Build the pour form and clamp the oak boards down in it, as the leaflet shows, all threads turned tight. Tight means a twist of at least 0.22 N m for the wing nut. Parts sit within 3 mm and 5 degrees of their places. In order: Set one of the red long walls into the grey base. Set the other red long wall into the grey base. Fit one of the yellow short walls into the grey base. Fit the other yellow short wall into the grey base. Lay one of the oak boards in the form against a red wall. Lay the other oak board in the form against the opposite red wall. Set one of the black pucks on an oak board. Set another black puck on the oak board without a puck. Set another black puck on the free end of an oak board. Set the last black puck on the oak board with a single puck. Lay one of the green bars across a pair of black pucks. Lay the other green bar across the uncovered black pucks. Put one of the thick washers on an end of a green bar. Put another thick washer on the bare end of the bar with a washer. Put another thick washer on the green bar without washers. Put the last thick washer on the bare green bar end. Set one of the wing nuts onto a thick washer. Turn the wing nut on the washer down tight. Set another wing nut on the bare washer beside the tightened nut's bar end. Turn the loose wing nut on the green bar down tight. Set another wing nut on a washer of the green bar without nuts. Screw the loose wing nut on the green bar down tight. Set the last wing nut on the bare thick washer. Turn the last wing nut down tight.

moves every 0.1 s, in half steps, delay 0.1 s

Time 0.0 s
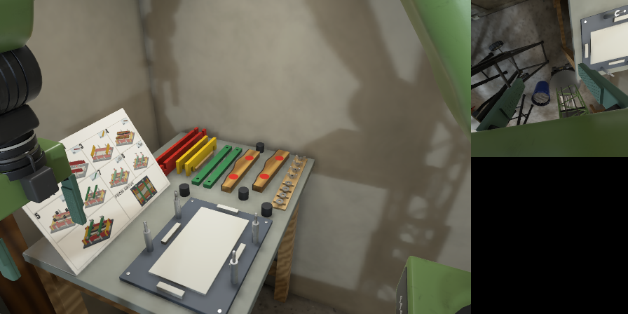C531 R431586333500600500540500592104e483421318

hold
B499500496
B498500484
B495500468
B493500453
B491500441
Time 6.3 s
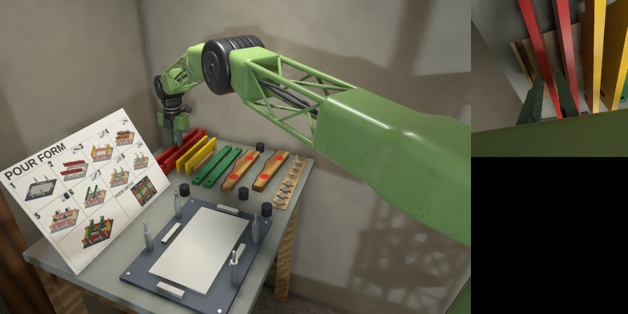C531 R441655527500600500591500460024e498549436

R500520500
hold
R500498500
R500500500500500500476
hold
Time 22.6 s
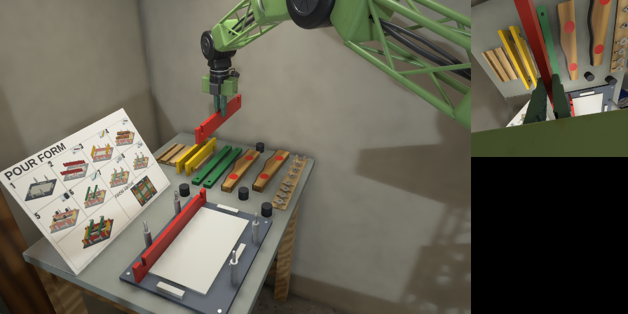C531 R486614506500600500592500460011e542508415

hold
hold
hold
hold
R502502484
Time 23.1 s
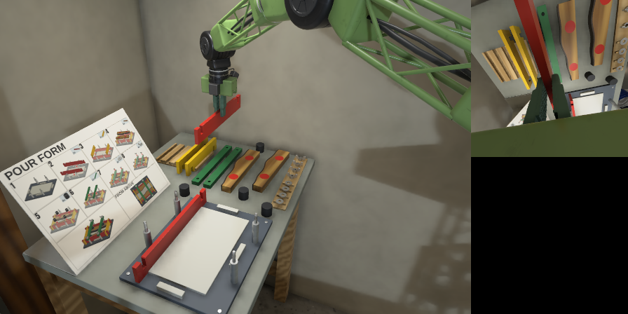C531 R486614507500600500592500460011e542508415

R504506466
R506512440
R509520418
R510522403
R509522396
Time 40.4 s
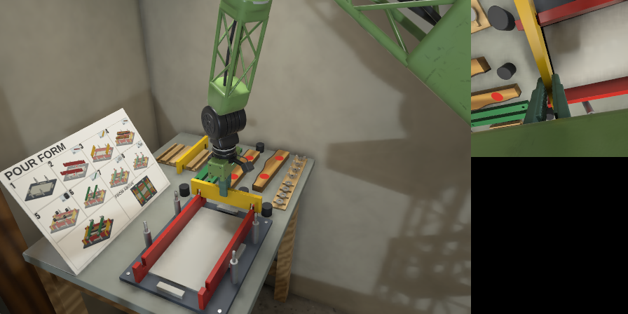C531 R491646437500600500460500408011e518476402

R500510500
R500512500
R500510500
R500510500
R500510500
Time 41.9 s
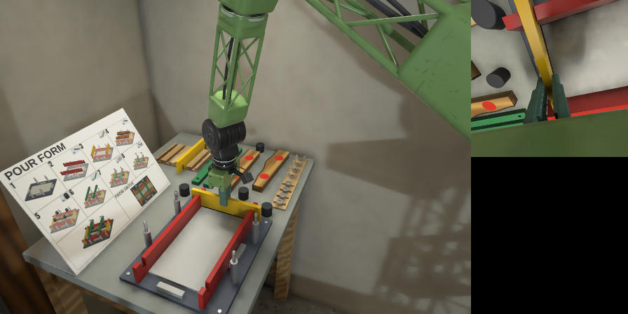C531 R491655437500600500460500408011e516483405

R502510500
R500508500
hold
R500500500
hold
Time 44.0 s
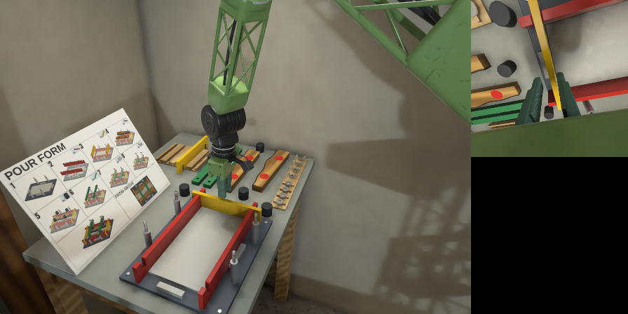C531 R490641440500600500466500406026e520473401

R467454585500454500500
R459478596500448500500
R457492604500444500500
R457496604500444500500
R459496604502444500500
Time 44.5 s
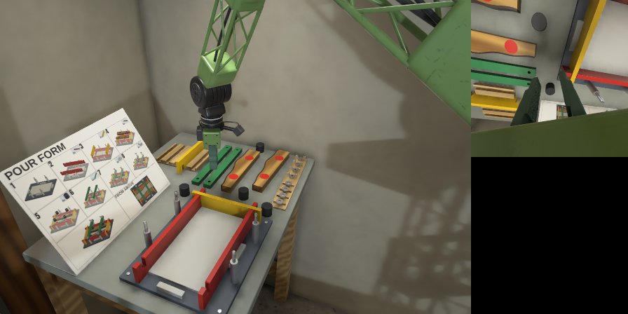C531 R480634465500600499513499401034e522480407

R459496604502444500500
R457496604502442500500
R457496604500442500500
R457496604500444500500
R457498602502444502500
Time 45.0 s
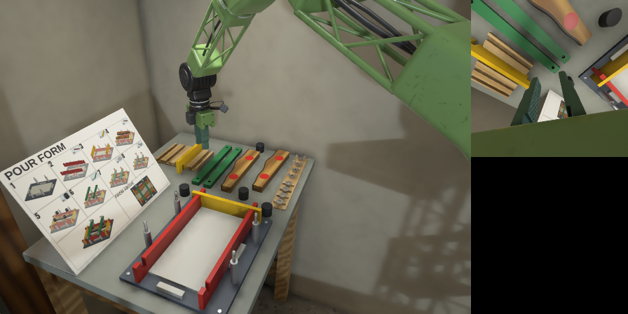C531 R468632496501600499565499424034e520499417

R459498596502448502500
R462498590502452500500
R467514581502456500500
R472538569502462502500
R479552550502472502500
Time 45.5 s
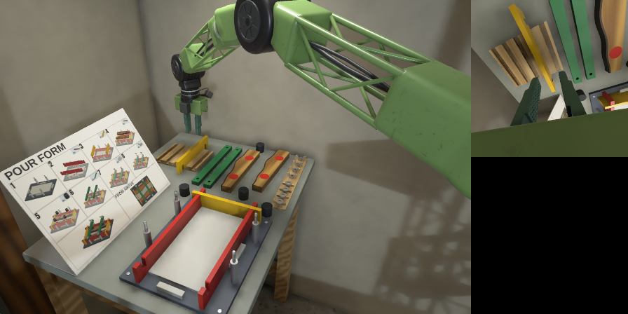C531 R460635515500600500589500453034e518528426

R487550527500484500500
R493536509
hold
R500506500
hold
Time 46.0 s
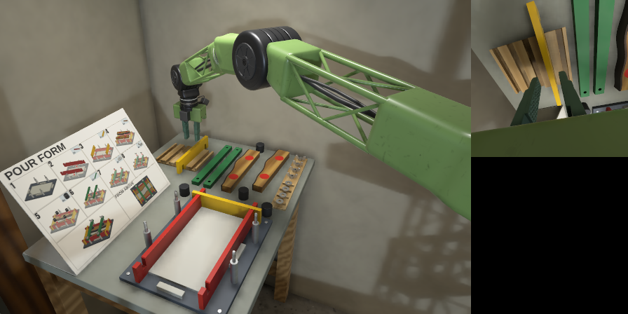C531 R458642519500600499592500460034e517541428

hold
hold
hold
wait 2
R500512500500500500490
R500526500
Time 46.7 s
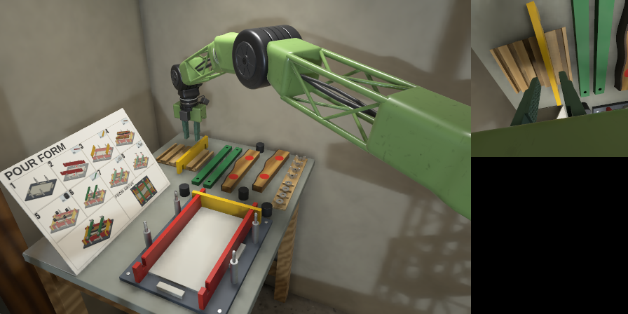C531 R458643519500600500592500460032e517541428

R500542500
R500546500
R500546500
R500542500
R500534500
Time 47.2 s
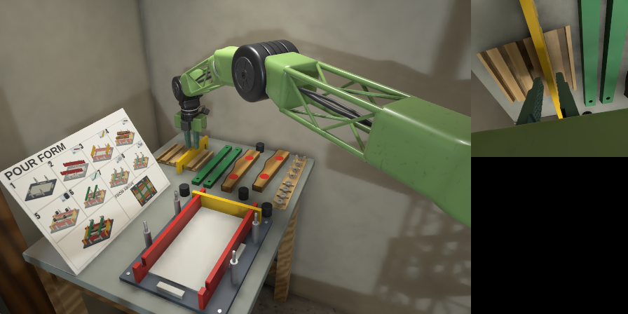C531 R458654519500600500592500460024e516550428

R500528500
R500516500
hold
R500500500
R500500502502500500476
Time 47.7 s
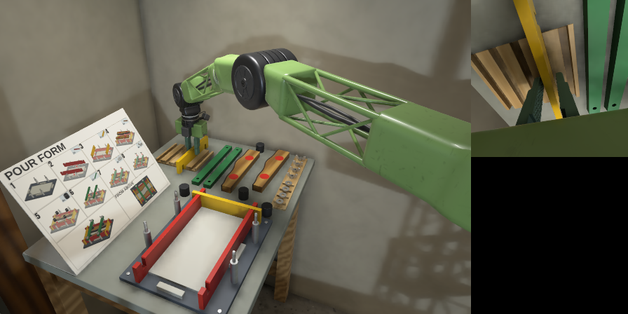C531 R458658519500600500592500460024e516553428

hold
R500498500500500500500
hold
hold
hold
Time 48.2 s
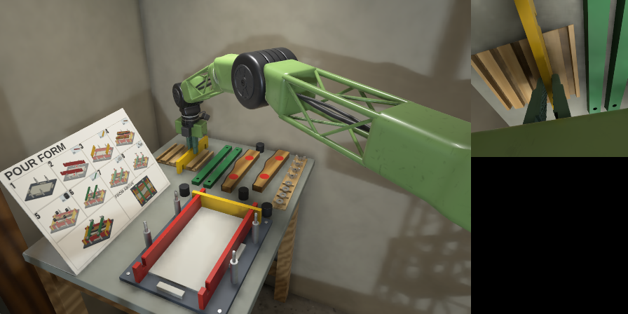C531 R458658519500600500592500460011e516553428

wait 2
R500492500
R500480500
R500468500
R500464500
R500468500
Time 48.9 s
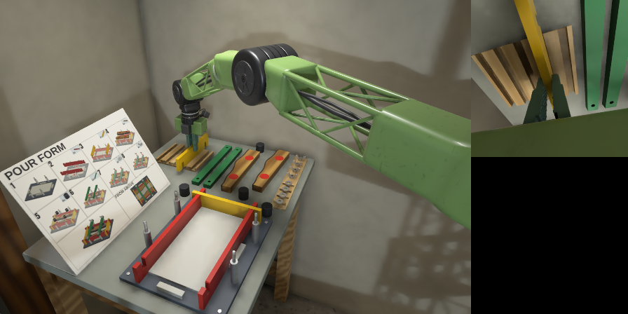C531 R458653519500600500592500460011e516548428

R500474500
R500484500
hold
hold
hold
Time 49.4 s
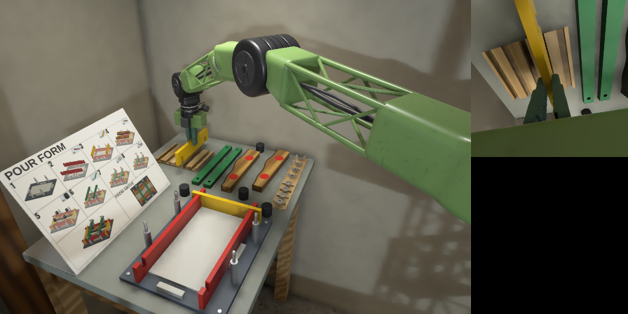C531 R458649519500600500592500460011e517546428

B499500500
B491496500
B478489500
B465482500
B460480500
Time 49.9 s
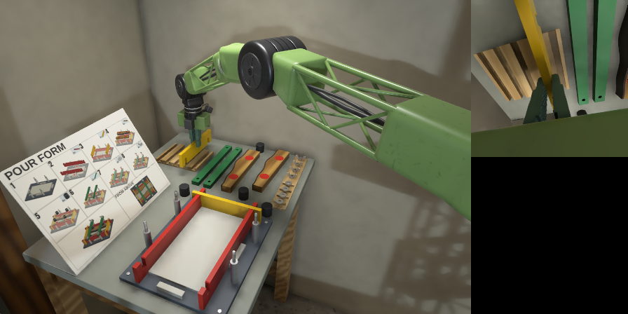C531 R469649515500600500592500460011e525546425

B464483500
B478490500
hold
hold
R498502500
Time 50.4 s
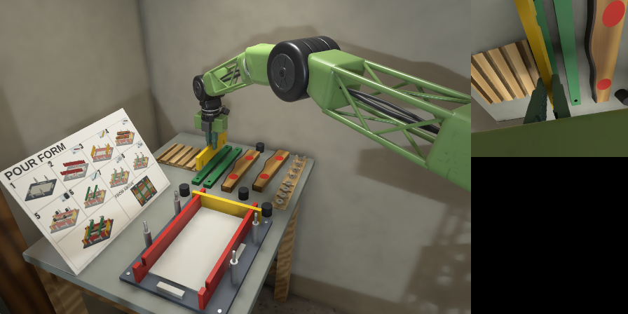C531 R476650511500600500592500460011e535546420

hold
hold
hold
hold
hold
R500484498
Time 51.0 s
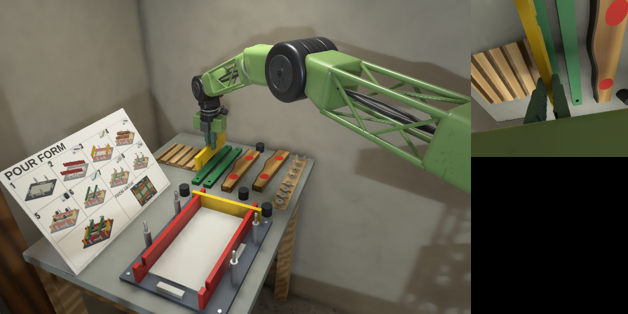C531 R476649511500600500592500460011e535546420

R501464494500498500500
R498438478500492500500
R497428457500486500500
R494436429500478500500
R492460407500470500500
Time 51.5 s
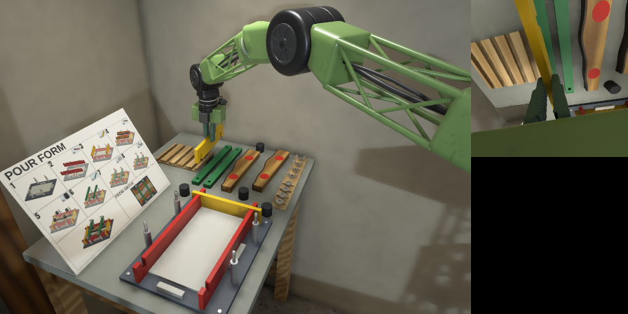C531 R475635502500600501595501469011e534523415

R489480394498466498500
R490486390498466498500
R490490388498464500500
R490492388498464500500
R490492390500464500500
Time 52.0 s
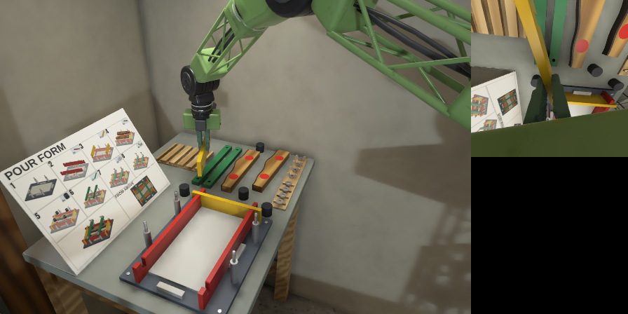C531 R472632471500600500600500504011e529498401

R490492390500466500500
R490492390498466500500
R490492390498464500500
R490492390498464498500
R490492388500464498500
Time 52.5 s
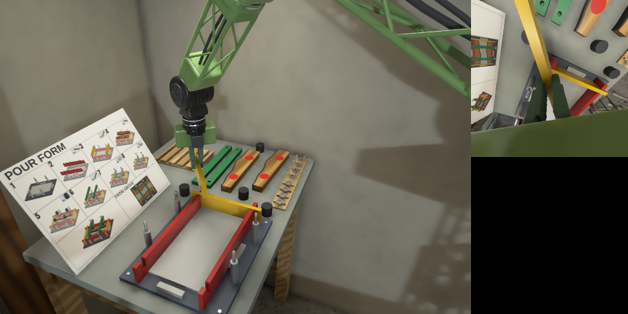C531 R470630441500600500593500537011e524481387

R490494390500464500500
R490492390498466500500
R490490390498466500500
R488492390500464500500
R490494390500464500500
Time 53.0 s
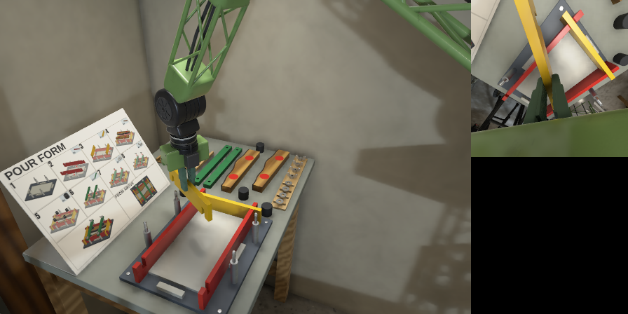C531 R467628415500600501578500562011e518470371

R490492390498464500500
R490492390498466500500
R490494390500466498500
R490500390500464500500
R489512394498466500500
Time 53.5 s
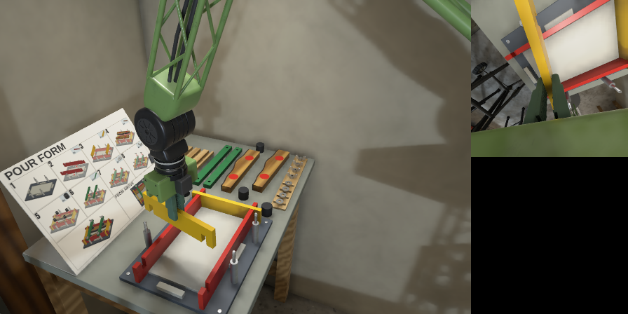C531 R464627385500600501554500584011e511462354

R493538417498474500500
R494562441500480500500
R497562470
R497544488500496500500
R500522498
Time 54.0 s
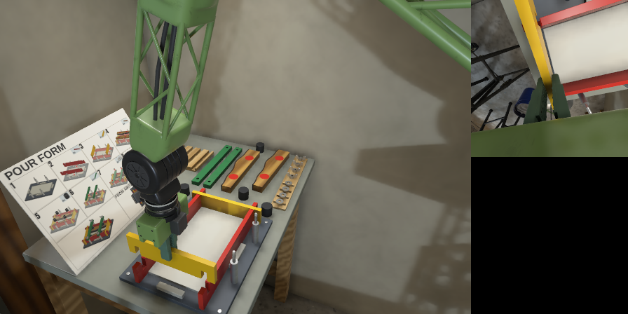C531 R463639372500600500540500592011e502469349

hold
hold
hold
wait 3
R498500500
R498502500
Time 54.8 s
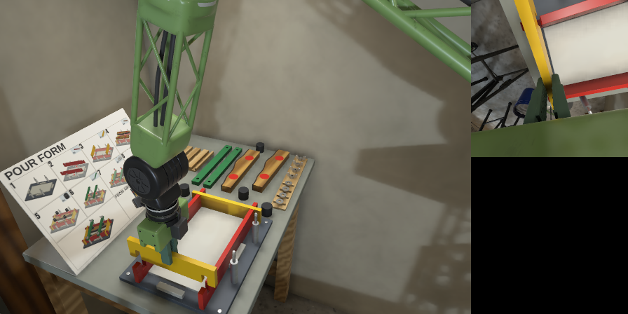C531 R463641372500600500540500592011e502470349

R498506500
R500510500
R500512500
R500510500
R500510500
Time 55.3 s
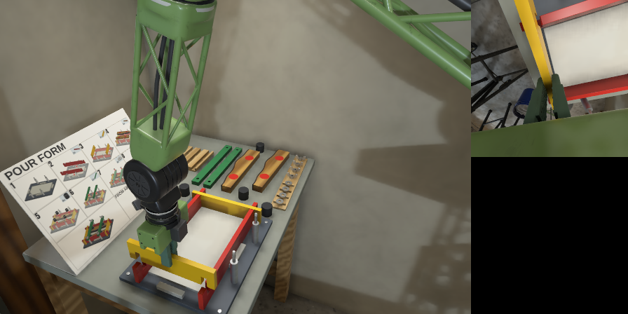C531 R463643372500600500540500592011e501472350

R500510500
R500512500
R500512500
R500510500
R500510500
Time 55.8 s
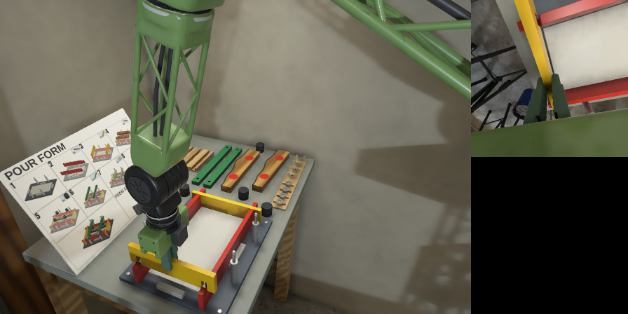C531 R463646372500600500540500592011e499475350

R500510500
R500510500
R500510500
R500510500
R500512500
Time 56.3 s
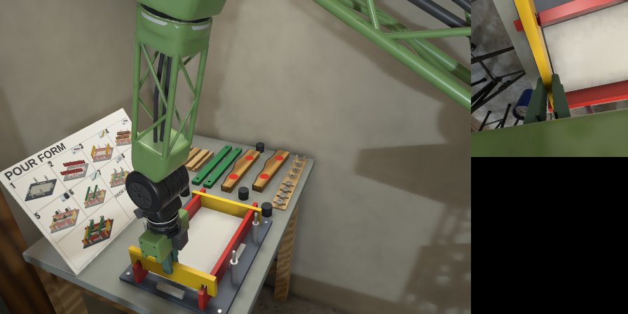C531 R463649372500600500540500592011e498477351

R500512500
R502510498
R502510498
R500510500
R500512500
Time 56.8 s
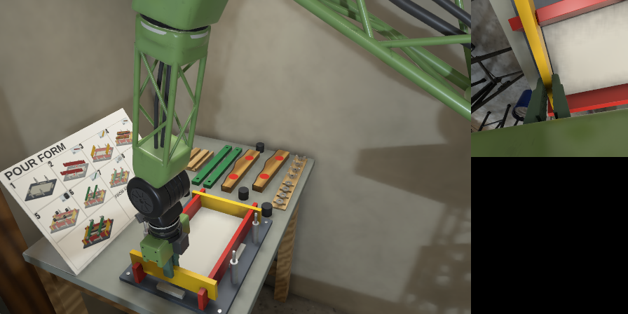C531 R463652372500600500540500592011e497480352

R500510500
R500510500
R500510500
R500512500
R500512500
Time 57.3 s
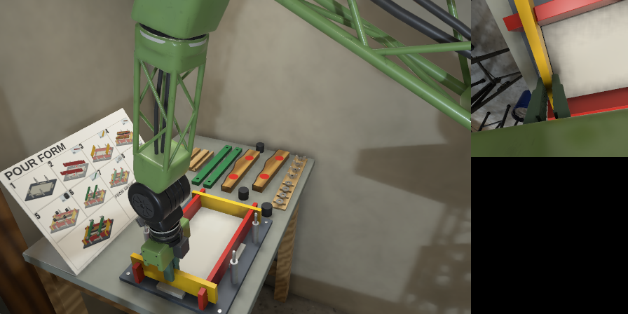C531 R463655372500600500540500592011e496482352

R500510500
R500508500
hold
R500500500
hold
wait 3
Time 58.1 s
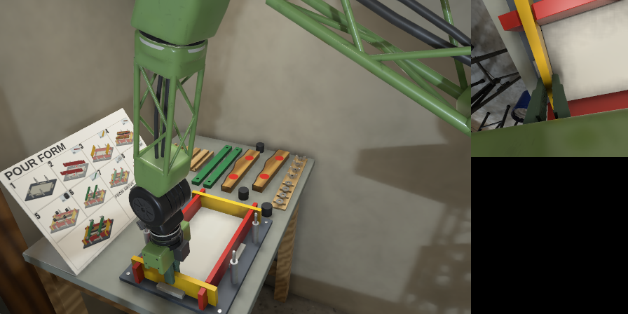C531 R463656372500600500540500592011e495483353

hold
R498500500500500500515
hold
hold
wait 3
R500484500
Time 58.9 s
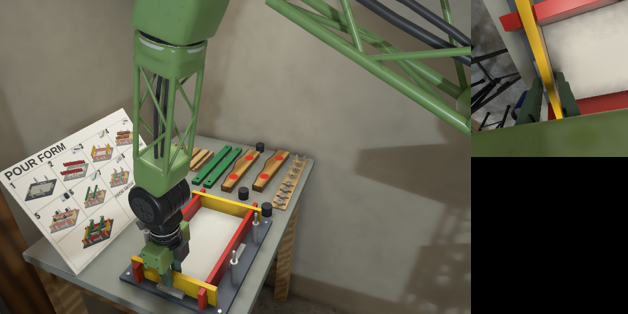C531 R463656372500600500540500592026e495483353

R500464500
R504440504
R507426511498498500500
R518422534498488500500
R532432562500480500535
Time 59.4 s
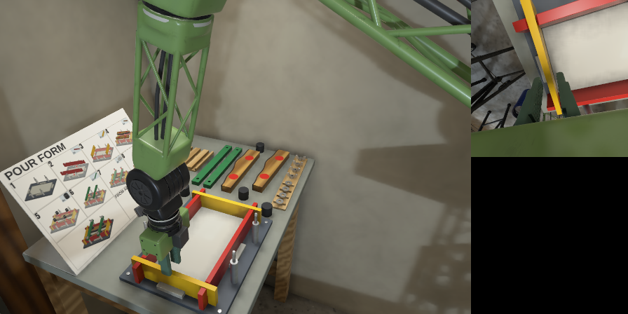C531 R464641375500600500537500593026e503471352

R545460583500474498500
R550484594500470498500
R552500598500468500500
R554502598500468500500
R554502598500468500500
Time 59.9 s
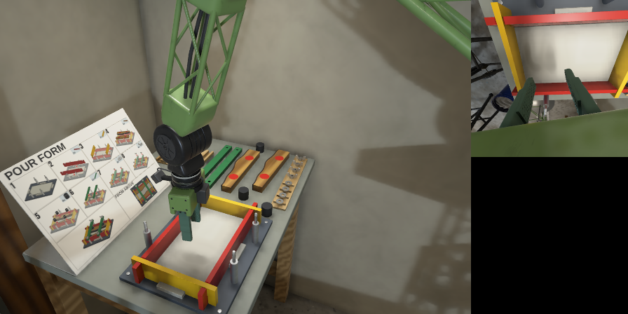C531 R476636396500600500514501599061e516468367

R552502598502468500500
R552504600502470500500
R552502598500470500500
R552502598500468500500
R552502600502468500500
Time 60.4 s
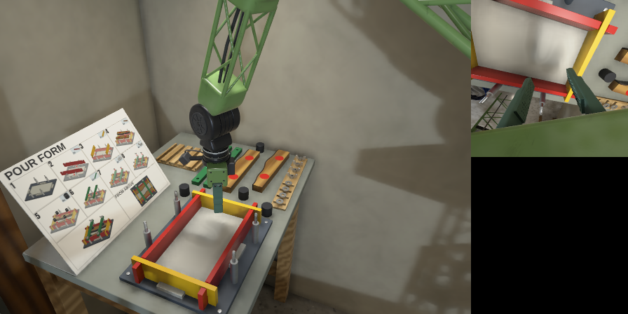C531 R491636425500600499481501598061e529472384

R554502598502468500500
R554504598500468500500
R552502598500468500500
R552502598502468500500
R552502598502470498500
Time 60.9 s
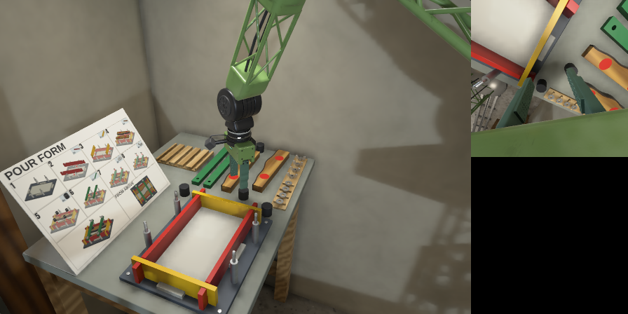C531 R504637449500600499456500590061e542477399

R554502598500470498500
R552502598500468500500
R552502598502468500500
R552504598502468500500
R552504598500470500500
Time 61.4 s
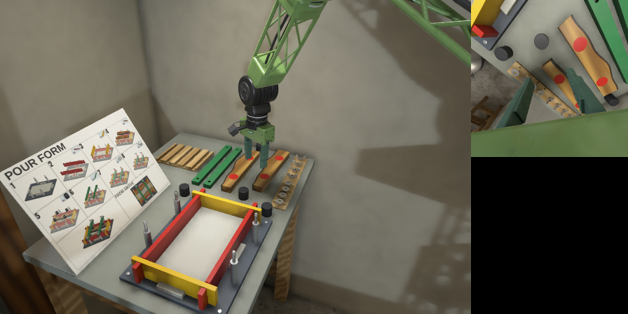C531 R518637475500600500432500573061e555486412

R554502598500470500500
R552504596502468500500
R547514590502470500500
R540528575500476500500
R525536547500486500500
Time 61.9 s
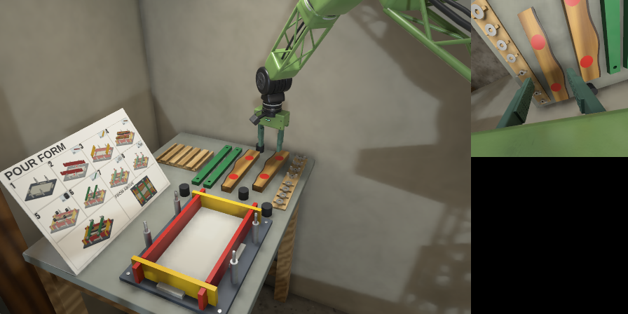C531 R531640500500600500414501551061e565499423

R512536521502494500500
R502522504
hold
hold
hold
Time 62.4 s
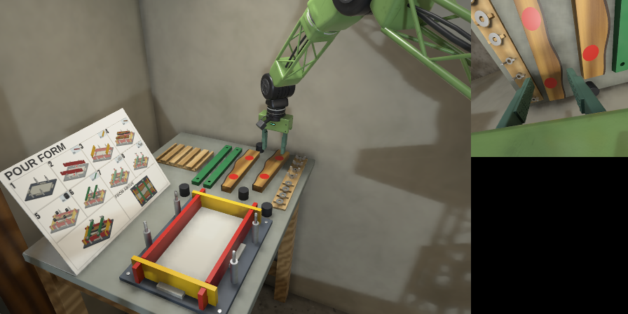C531 R534646504500600500412500547061e566504426

hold
hold
hold
R500512500
R500530500
R500548502
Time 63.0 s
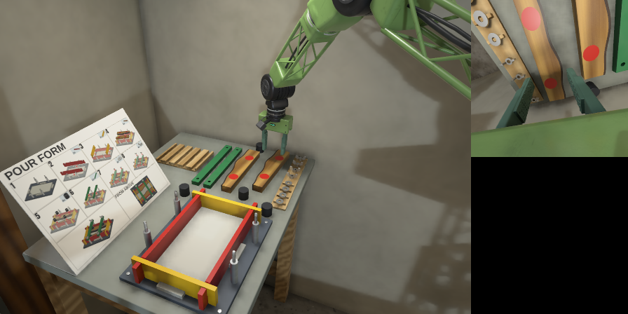C531 R534648504500600500412500547061e566506426

R500556502
R500554500
R498546500
R498536500
R500530500
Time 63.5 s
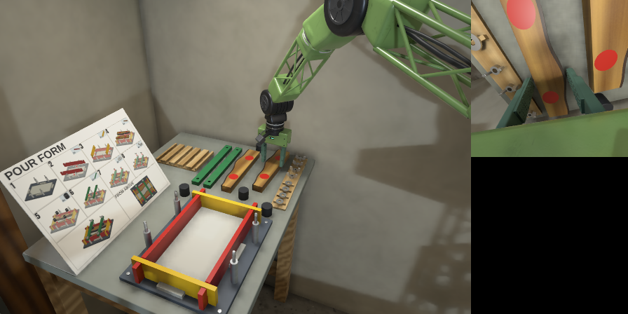C531 R533661504500600500412500547061e564516429

R502518500
hold
hold
R498500500500500500460
R498500500500500500460
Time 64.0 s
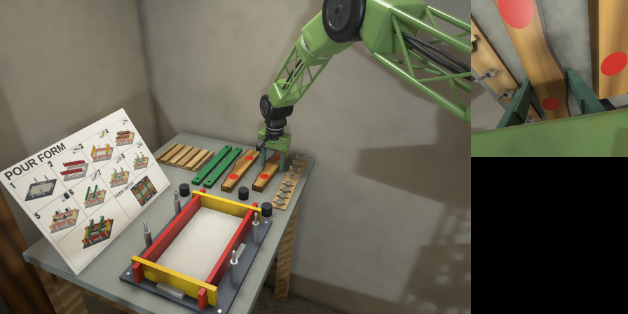C531 R533664504500600500412500547057e564517430

R500500500500500500460
R500500500500500500490
R500500500500500500490
R500500500500500500490
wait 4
R500482500
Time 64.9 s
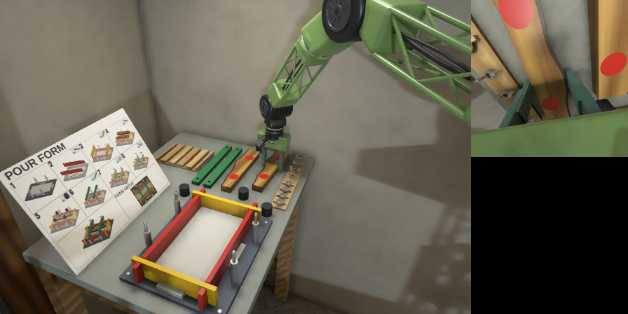C531 R533664504500600500412500547056e564518429

R498464498
R494436485
R486422466
R472428441500498500500
R460448419
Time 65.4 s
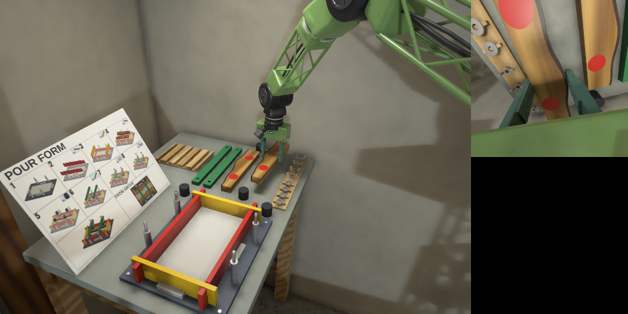C531 R530649497500600501412500547056e563502424

R454470407498498500500
R452482400498498500500
R453488398498498500500
R453488398498498500500
R453488398498496500500
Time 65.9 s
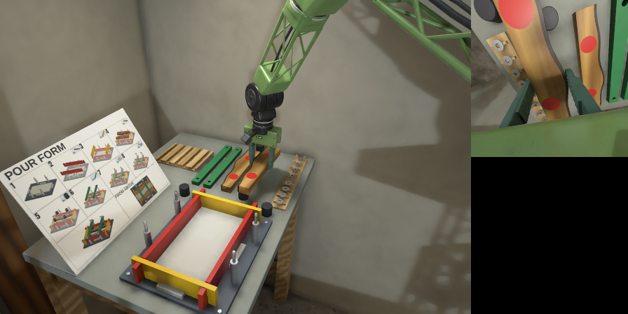C531 R518644472500600500411500545056e552488411

R452488400
R452488400500498500500
R455488399500498500500
R455488399
R452488400498498500500
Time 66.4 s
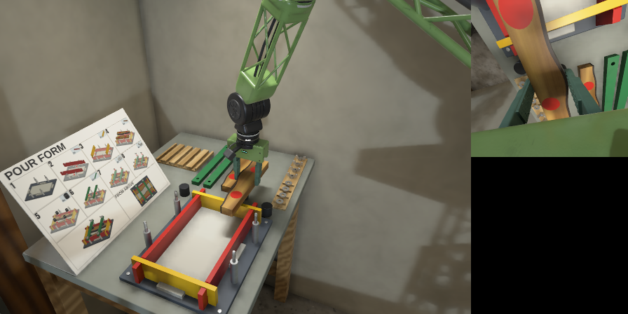C531 R504641442500600501410500543056e540478397

R452488400498496500500
R452488400
R452486400
R454490401498498500500
R458502407
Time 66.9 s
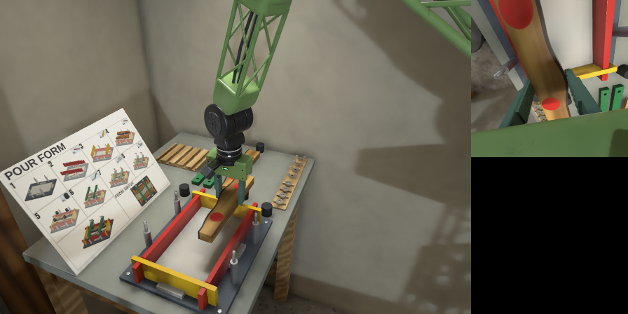C531 R493638418500600500409500542056e527471381

R462516422500498500500
R477528451
R488532479
R498522496498500502500
hold
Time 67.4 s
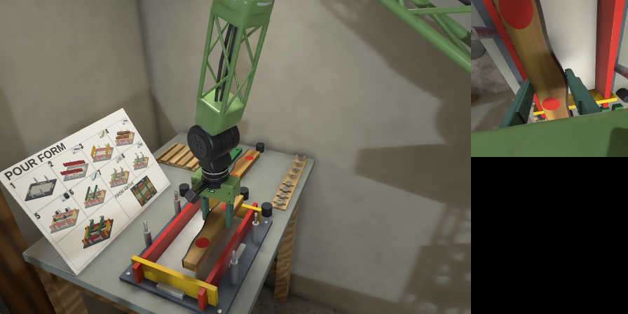C531 R487645407500600500409500541056e519474377

hold
hold
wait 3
R500510500
R500524500
R500536500
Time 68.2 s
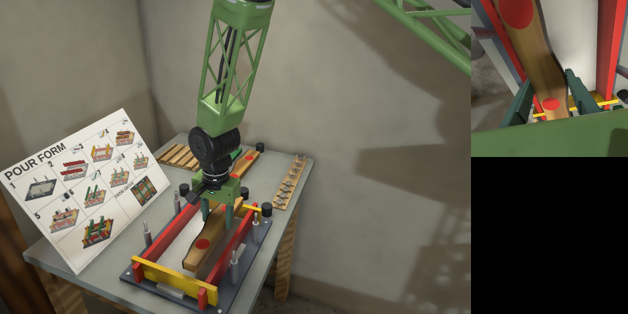C531 R487646407500600500409500541056e519476378

R500540500
R502542498
R500538500
R500528500
R500518500
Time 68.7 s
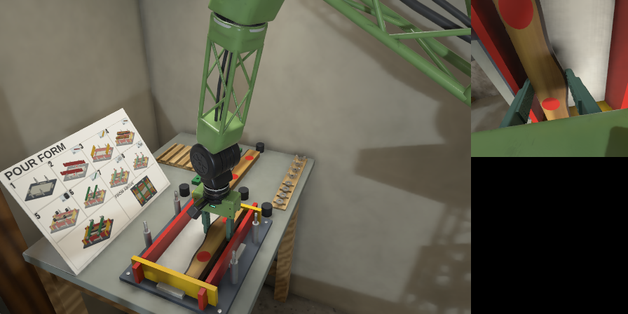C531 R487657407500600500409500541056e515485381

R500508500
hold
hold
R500500500500500500510
R500500500500500500504
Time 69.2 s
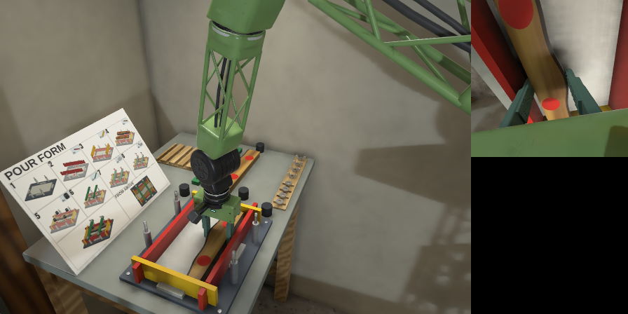C531 R487658407500600500409500541057e515486381

hold
hold
hold
hold
R500486500
R500470500
